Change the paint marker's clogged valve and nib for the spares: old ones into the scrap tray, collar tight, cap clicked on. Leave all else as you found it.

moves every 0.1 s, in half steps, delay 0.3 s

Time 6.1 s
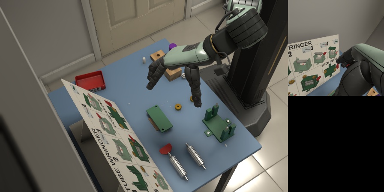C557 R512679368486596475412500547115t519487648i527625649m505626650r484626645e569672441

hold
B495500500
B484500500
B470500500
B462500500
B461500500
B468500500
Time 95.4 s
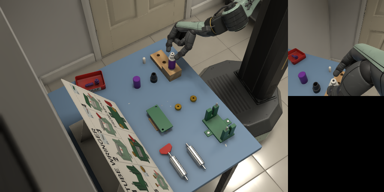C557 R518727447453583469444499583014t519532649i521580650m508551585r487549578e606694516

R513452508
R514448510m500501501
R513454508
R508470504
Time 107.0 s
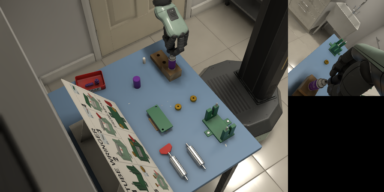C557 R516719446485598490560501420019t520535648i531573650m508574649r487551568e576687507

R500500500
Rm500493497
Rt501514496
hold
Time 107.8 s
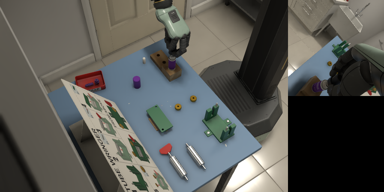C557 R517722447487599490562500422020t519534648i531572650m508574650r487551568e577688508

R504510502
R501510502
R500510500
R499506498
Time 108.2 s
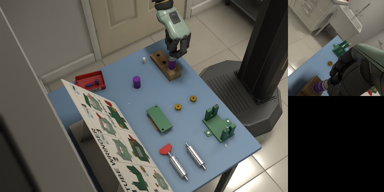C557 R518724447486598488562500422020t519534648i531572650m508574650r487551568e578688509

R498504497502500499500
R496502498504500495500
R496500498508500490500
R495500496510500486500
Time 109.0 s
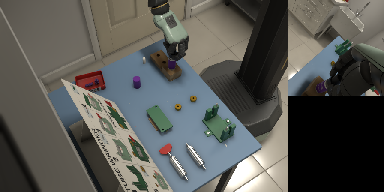C557 R517726447494600495562500422020t519534648i531572650m508574650r487551568e574687506

R501502502500500500500
hold
Rt502514496
hold
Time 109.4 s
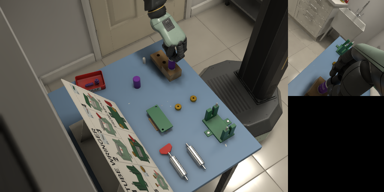C557 R517727446499600498562499422020t519534648i531572650m508574649r487551568e571685504

R501500497503500501500t502515496i499492497
R504500485509500503500
R509500474515506504500
R503500479511536502500
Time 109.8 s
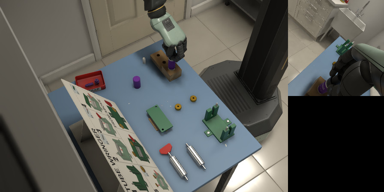C557 R517727446499600499562500422020t520534648i531572650m508574649r487551568e571685504

R494500487503570501500t502518495i498493498m499493497
R493500493498584501500t501522494i498493498
R492500496498586501500t501525493i498491497m499492497
R492500498498584501500t502525492i498490496
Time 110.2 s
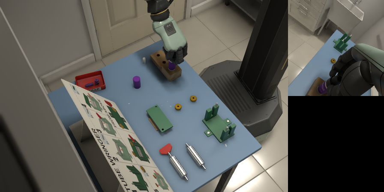C557 R517727443498600508546508412020t520533649i531571649m508572649r487551568e572685503

R490500499498580501500m500491496
R488500501499576503500
R489500502499574503500
R489500505499572503500
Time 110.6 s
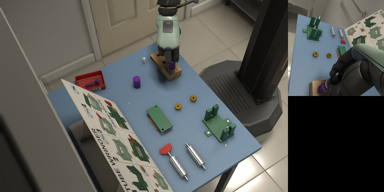C557 R516727443504600507484508402019t520534648i530571649m507573649r487551568e585690509

R489500505499568503500
R490500507499566503500
R490500507499566503500
R492500506501568502500
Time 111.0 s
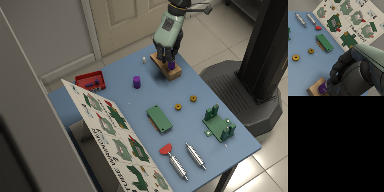C557 R515727444507600505434508425019t521534648i530572649m508573649r487551568e595693513

R494500506501568502500
R496500508501568502500
R496500508500568500500
R498500508500572500500t501524492
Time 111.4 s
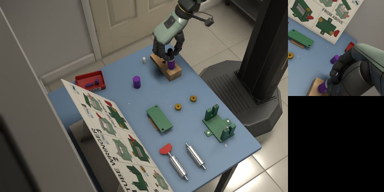C557 R514727445508600501406508467019t520534648i530571649m508573649r487551568e598693513

R501500509501576502500
R502500511503580501500
R505500511502584499500
R509500506506566501500
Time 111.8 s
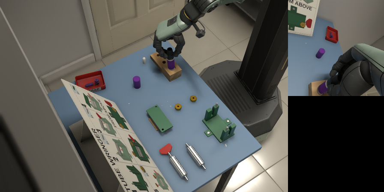C557 R514727447507600496402507521019t520535648i530572649m508573649r487551568e597693509

R513498494512532507500
R513498487512488507500
R506500491507446503500t501520494i499490497m500492497
R502500499501424502500t501522493m500491496
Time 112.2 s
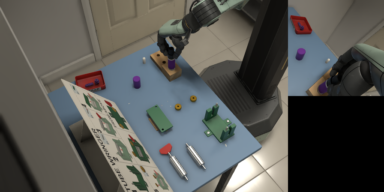C557 R515727447503600496426505567019t520535648i530572649m508573649r487551568e591690499

R501498502498420501500t501523493i498489496m500490496
R501498502497422499500
R500500500497426499500
R500500500498430501500
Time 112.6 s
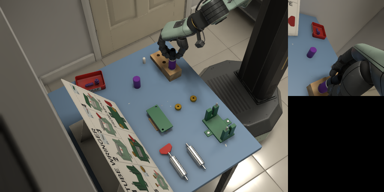C557 R517727446500600501403500524019t519535648i531572649m508574649r487551568e598693508

R500498500498434501500
R500498500498438501500
R501498502497438499500
R501498502497438499500
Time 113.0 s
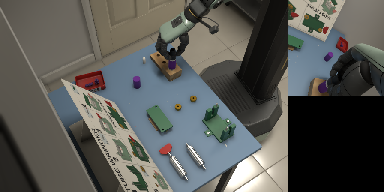C557 R517727446500600501403500476019t519535648i531572649m508574649r487551568e602694515

R498498501500440500500
R497500499500438500500
R500500500499436498500
R500498500499436498500
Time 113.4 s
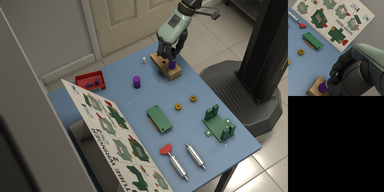C557 R517727446500600501429500430019t519535648i531572649m508574649r487551568e602694517

R500498500499432498500
R498498501499426498500
R498500501499422498500
R500500500501418497500
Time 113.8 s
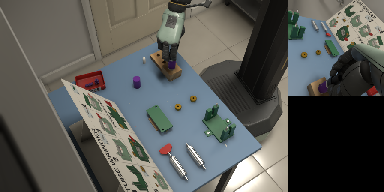C557 R517727446499600501465500406019t519535648i531572649m508574649r487551568e597693516

R500498500501416497500t503523493
R500498500502416499500
R499498498502432499500
R500498500501466497500
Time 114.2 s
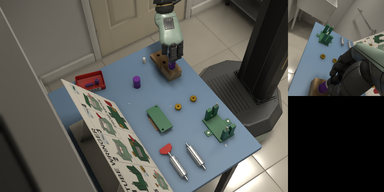C557 R517727446499600500534500406019t519535648i531572649m508574649r487551568e578688508

hold
R501498502t502521494i498490497m499490496
Rt502515496i499493498m499493497r500501499
hold
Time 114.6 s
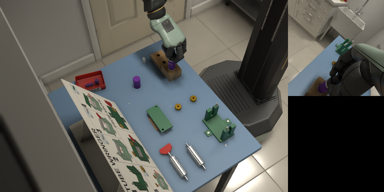C557 R517727446500600500561500421019t519535648i531572649m508574649r487551568e570685504

R502500492504500502500
R509500482512500507500i498492497
R509500482513522506500
R501500487507558503500t501518495
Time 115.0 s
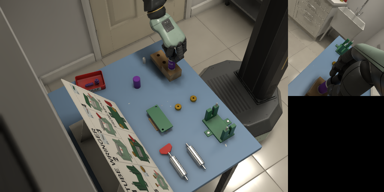C557 R517727446500600500561500421019t520535648i531572650m507574649r487552567e570684504

R494500492501580502500t502522494i499492498m500494498
R491500494498586501500t502525492i499491497m500493497
R492500496498584501500t502526492m500492497
R492500498498580501500t502525492i498490496
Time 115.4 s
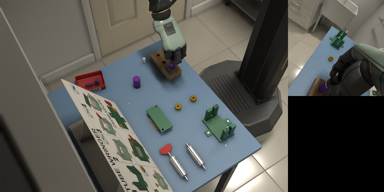C557 R517727444499600509536508407020t520533649i530571649m507572649r487552567e574686504

R490500499498578501500
R491500501499576503500
R489500502499572503500
R491500504499570503500
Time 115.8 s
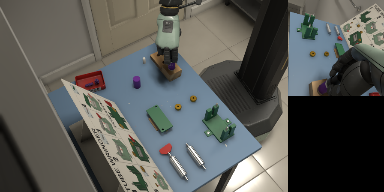C557 R516727443504600508474508404019t520534648i531571649m508573649r487552567e587691510

R491500504499570503500
R492500506499568503500
R493500507501568502500
R493500507501568502500
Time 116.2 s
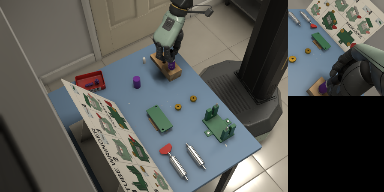C557 R515728444507600505428508432019t520534648i531571649m508573649r487552567e596693513

R494500506501568502500
R497500507500570500500
R500500507500574500500
R501500509501576502500
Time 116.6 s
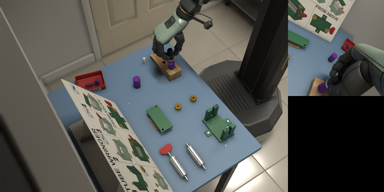C557 R514728446508600501403508477019t519534648i531571649m508573649r487552567e599693513

R502500511503578501500
R505500511502582499500
R507500507504572502500
R513498494509538506500
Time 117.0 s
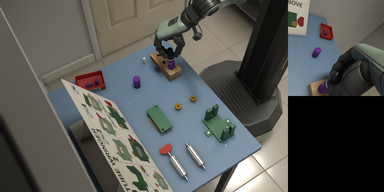C557 R514728447506600496406507533019t520534648i531572649m508573649r487552567e596692507

R513498487512496507500
R509500492508452504500t501522493i498490497
R505500497503426501500t500516496i499493498m500494498
R501498502500420500500t501519494i498492497m500493497
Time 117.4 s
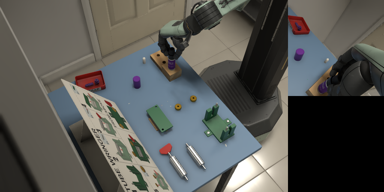C557 R516727446501600498426502567019t520535648i531572649m508573649r487552567e591690498

R499498503497420499500t501521493i498490496m500491496
R501500502497426499500t501524492i498489496m500490495
R500500500498430501500m500490496
R500500500498432501500
